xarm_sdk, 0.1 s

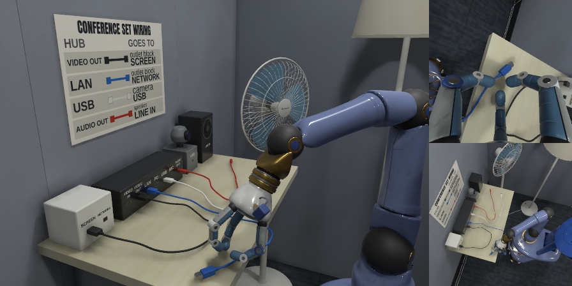R 372 281 41, 33 45 -83, 94 -18 28, 22, tips 0 -19 132, 16 9 133, -17 9 132. Base. Camera 156 792 441, 40 -87 -30, -91 -42 0
arm.set_servo_cartesian([371.5, 280.8, 41.0, 161.3, -29.1, 88.8])
arm.set_gripper_position(133)
arm.move_thumb(0.0, -19.3, 132.1)
arm.move_index(16.3, 9.4, 132.6)
arm.move_middle(-16.8, 9.5, 132.2)
base.move(0.0, 0.0, 0.0)

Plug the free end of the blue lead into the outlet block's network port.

arm.set_servo_cartesian([375.2, 284.7, 36.8, 161.3, -29.1, 88.7])
arm.set_gripper_position(134)
arm.move_thumb(0.0, -19.4, 132.2)
arm.move_index(16.4, 9.4, 132.5)
arm.move_middle(-16.8, 9.6, 132.1)
